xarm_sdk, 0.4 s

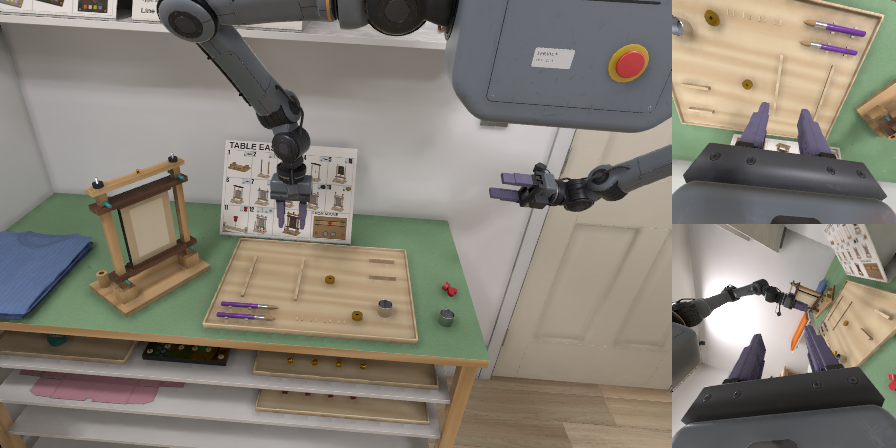R 324 -70 1106, -13 99 10, 48 15 -86, 56. L 210 444 1011, 0 0 -100, -3 100 0, 41. Base. Camera -726 264 1593, 85 6 -52, 10 -99 5
right.set_servo_cartesian([324.3, -69.8, 1106.3, -83.5, -29.7, 4.5])
right.set_gripper_position(508)
left.set_servo_cartesian([209.5, 444.1, 1011.0, -179.8, 0.2, -178.4])
left.set_gripper_position(375)
base.move(0.0, 0.0, 0.0)

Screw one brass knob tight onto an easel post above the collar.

right.set_servo_cartesian([324.3, -69.7, 1106.2, -83.5, -29.8, 4.5])
left.set_servo_cartesian([230.6, 375.7, 936.9, -179.8, 0.2, -177.9])
base.move(0.0, 0.2, 0.0)
